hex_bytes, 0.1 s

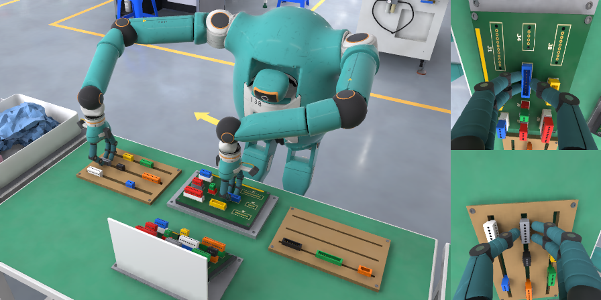R -389 847 1120, 2 100 4, 44 -5 89, 18, tips 0 -18 145, 12 17 146, -12 16 147. L 28 833 933, 3 100 6, -45 6 -89, 9, tips 0 14 145, 12 -13 146, -12 -12 147. Base. Camera 880, 1 58 81, 100 -2 0

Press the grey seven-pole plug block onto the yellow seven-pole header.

800800800800800800EA380080D8008007F28008007EF7FF7FD802815800800800FFF800800800800800800800800800800800800
